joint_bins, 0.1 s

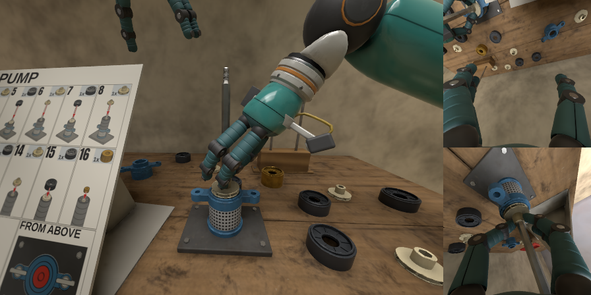R joints 77 49 -43 128 73 -79 -61, 402 8 105, 5 54 -84, -84 49 25, 18, tips 0 -10 144, 12 16 147, -12 33 147. L joints 120 71 -50 115 97 -98 -38, 496 137 333, 35 -15 -93, 38 93 -1, 126, tips 0 75 145, 12 -74 147, -12 -74 147. Torso joints 347. Base. Head 3 17. Camera 183 5 214, 96 5 -29, 5 -100 0

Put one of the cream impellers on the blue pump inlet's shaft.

128 127 126 126 128 128 125 5 128 128 128 128 128 128 128 128 128 128 128 128 128 128 128 128 255 128 128 128 128 128 128 128 128 128 128 128 128 128 128 128
